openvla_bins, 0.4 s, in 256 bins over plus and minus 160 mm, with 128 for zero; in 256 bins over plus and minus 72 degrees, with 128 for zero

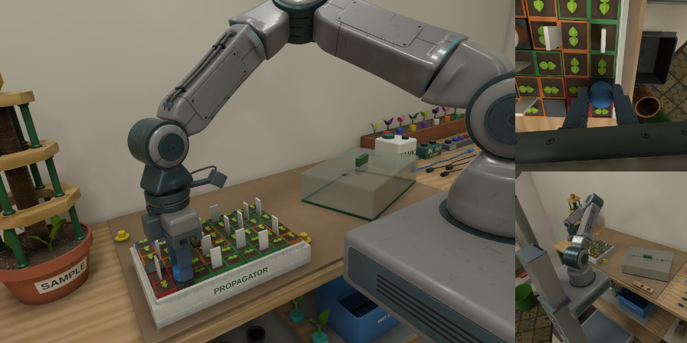R -131 166 562, 7 93 35, 59 25 -77, 28. Camera 1206, -7 -94 -34

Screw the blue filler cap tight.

127 129 128 134 189 150 51
